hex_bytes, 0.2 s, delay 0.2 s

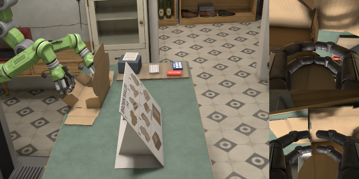R -375 852 1554, 36 93 2, 13 -7 99, 11, tips 18 -15 131, 18 12 131, -18 12 131, -18 -12 131. L -217 876 1746, 63 73 -27, 25 13 96, 0, tips 18 8 130, 18 -6 126, -18 -8 129, -18 8 129. Base. Camera 949, -3 49 87, 100 6 0

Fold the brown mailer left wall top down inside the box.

7437F089480787F806FFA80082D8018007DA8018007DA8018008268018027FB7FA800800800FFF80D7BF7C18008527BF80084D7C28007A27C7800800800
